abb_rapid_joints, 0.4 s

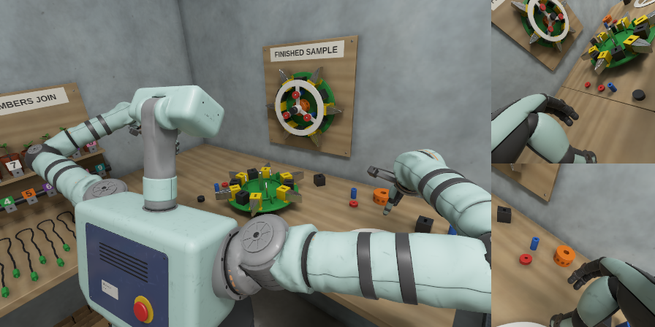R joints 129 117 -111 116 107 -58 60, 513 -405 925, 3 28 -96, 97 -22 -3, 48, tips 13 9 104, 20 70 105, 5 70 105. L joints 114 116 -77 113 143 -79 10, 468 366 1020, -1 -1 -100, -82 57 0, 49, tips 13 -9 104, 20 -70 105, 5 -70 105. Torso joints 118. Base. Camera -178 -394 1363, 77 49 -41, 49 -87 -11
T_ROB_R: MoveAbsJ [129.4,116.9,-111.1,116.0,107.0,-57.9,60.1], vmax, fine, tool0;
T_ROB_R: g_MoveTo 48.3;
T_ROB_R: Set_thumb [12.8,8.8,104.5];
T_ROB_R: Set_index [19.7,69.6,105.4];
T_ROB_R: Set_middle [5.2,69.9,105.5];
T_ROB_L: MoveAbsJ [114.3,116.4,-77.4,112.7,142.6,-78.6,10.5], vmax, fine, tool0;
T_ROB_L: g_MoveTo 48.5;
T_ROB_L: Set_thumb [12.8,-8.8,104.3];
T_ROB_L: Set_index [20.0,-69.8,105.5];
T_ROB_L: Set_middle [5.4,-70.0,105.2];
Set_torso [118.5];
Set_base [0.0,0.0,0.0];

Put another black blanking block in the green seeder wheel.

T_ROB_R: MoveAbsJ [129.3,117.1,-117.9,99.1,121.7,-50.0,33.6], vmax, fine, tool0;
T_ROB_R: g_MoveTo 48.7;
T_ROB_R: Set_thumb [12.9,9.0,104.5];
T_ROB_R: Set_index [19.6,69.8,105.4];
T_ROB_R: Set_middle [5.2,70.1,105.5];
T_ROB_L: MoveAbsJ [114.5,116.5,-77.2,112.6,142.8,-79.0,10.7], vmax, fine, tool0;
T_ROB_L: g_MoveTo 48.4;
T_ROB_L: Set_thumb [12.7,-8.5,105.2];
T_ROB_L: Set_middle [5.5,-70.0,105.2];
Set_torso [117.4];
